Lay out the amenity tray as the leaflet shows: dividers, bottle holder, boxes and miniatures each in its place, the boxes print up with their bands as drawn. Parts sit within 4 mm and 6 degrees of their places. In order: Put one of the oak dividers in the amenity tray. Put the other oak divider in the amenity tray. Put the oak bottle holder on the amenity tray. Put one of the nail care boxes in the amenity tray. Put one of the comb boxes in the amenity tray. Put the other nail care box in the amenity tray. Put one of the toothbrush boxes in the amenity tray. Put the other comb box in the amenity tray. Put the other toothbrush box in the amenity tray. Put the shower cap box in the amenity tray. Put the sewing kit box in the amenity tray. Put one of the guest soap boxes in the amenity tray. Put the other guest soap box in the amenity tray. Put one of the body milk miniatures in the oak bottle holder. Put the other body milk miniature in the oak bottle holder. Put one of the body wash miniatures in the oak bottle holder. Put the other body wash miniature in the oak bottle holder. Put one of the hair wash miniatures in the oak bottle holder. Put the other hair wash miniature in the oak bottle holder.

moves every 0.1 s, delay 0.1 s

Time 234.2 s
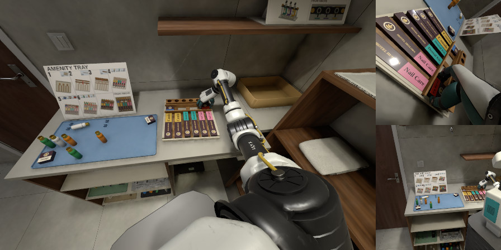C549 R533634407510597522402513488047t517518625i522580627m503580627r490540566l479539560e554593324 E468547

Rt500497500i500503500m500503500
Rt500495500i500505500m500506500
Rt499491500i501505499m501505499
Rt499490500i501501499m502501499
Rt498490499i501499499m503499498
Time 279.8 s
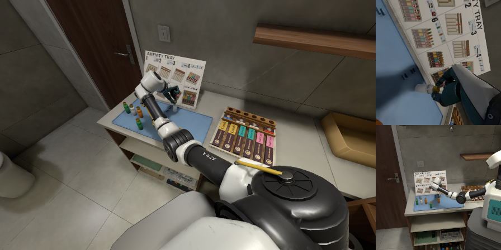C549 R483617401545589496511499599007t516531624i515561626m506543570r490541561l479539556e494595310 E468547

R499511499
R500511499
R500507498
R500503498
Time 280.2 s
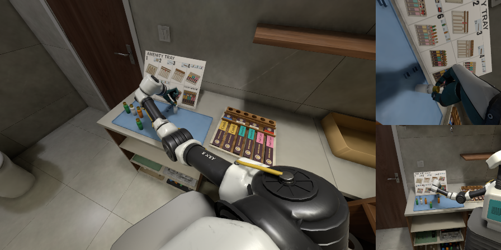C549 R483622401548588495512499599007t516531624i515561626m506543570r490541561l479539556e494595310 E468547

R499502498
hold
hold
R500498499
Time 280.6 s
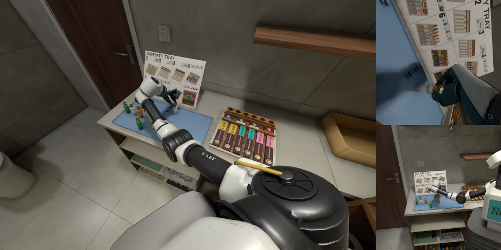C549 R483623401548588495512499599007t516531624i515561626m506543570r490541561l479539556e494596310 E468547

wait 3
Rt500503499i500497499
Rt500501500i500499500
Rt500499500i500501500
Rt500497500i500503500
Rt500495500i499505500
Rt500490500i499511500m500500502r500500502l500500502
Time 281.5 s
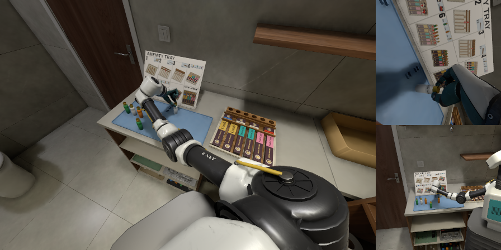C549 R483622401548588495512499599010t515528625i515562626m506543570r490541561l479539556e494596310 E468547

Rt500494500i500509500
Rt500497500m500500502
Ri500501500m500500502r500500502l500500502
Rm500500502
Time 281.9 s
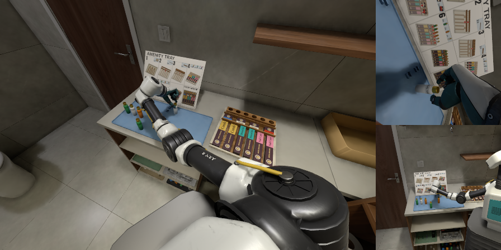C549 R483623401548588495512499599021t515522625i515572626m506543572r490540564l479539558e494596310 E468547

R500496498m500500502r500500502
R500486498
R500476498
R499477499
R499486499
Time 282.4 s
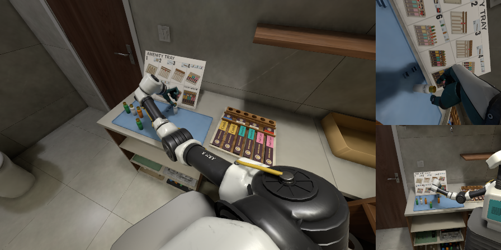C549 R483617401548588495512499599021t515522625i515572626m506543574r490540565l479539559e493594311 E468547

R500494499
hold
hold
R500498498
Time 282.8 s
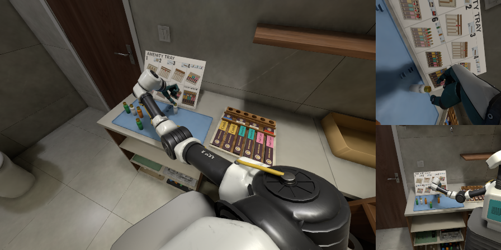C549 R483615401548588495512499599021t515522625i515572626m506543574r490540565l479539559e493593311 E468547

hold
Rt500499500i500501500m500500501
Rt500492501i501510501m499501509
Rt500480501i502521501m498514535
Rt500471499i504526499m499537547
Rt500474497i506523497m499558539
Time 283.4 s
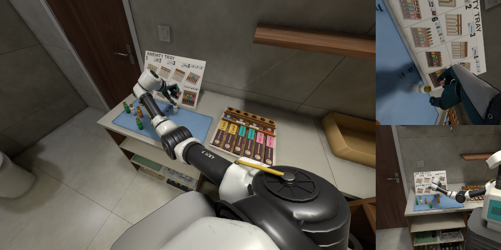C549 R483615401548588495512499599043t515509626i516587627m505547597r490540565l479539559e493593311 E468547

Ri507514497m502544518
Rm502526502
Rm501512500
Rt500499500m500508500
